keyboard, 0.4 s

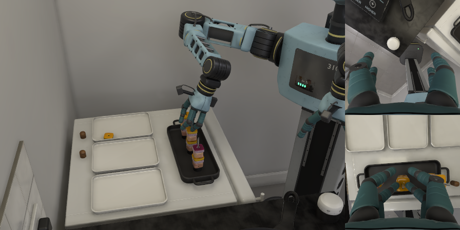R 42 707 993, -40 91 -5, -13 0 99, 23, tips 19 -20 131, 19 19 131, -19 14 130, -19 -15 130. L 380 553 700, 0 100 0, -71 0 70, 112, tips 19 66 131, 19 -66 131, -19 -66 131, -19 66 131. Base. Camera 837, -1 56 83, 100 1 0

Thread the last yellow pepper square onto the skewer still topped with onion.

R> a27 r26 w9 e1 z24 index 0 1 0 middle 0 -5 0 ring 0 7 0 L> a1
